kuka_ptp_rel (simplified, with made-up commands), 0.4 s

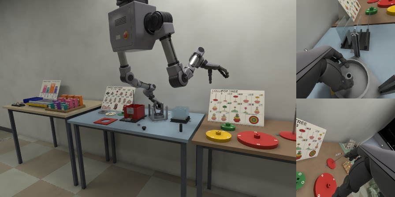R joints 5 12 122 146 92 -150, 480 -354 394, 5 -39 -92, 70 -64 31, 96, tips 15 -12 123, 26 105 124, 5 106 125, -16 106 122, -40 102 103. L joints 7 3 65 38 -59 -41, 409 198 69, -28 -20 -94, -84 53 14, 19, tips 15 -23 125, 23 -70 126, 5 -44 75, -11 -40 66, -27 -38 59. Torso joints 734. Base. Camera -741 -953 524, 66 73 -20, 74 -67 -4

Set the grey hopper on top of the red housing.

L: PTP_REL {A1 3.64, A2 0.00, A3 -9.99, A4 2.70, A5 4.82, A6 -5.01}
L: GRIP(19.1)
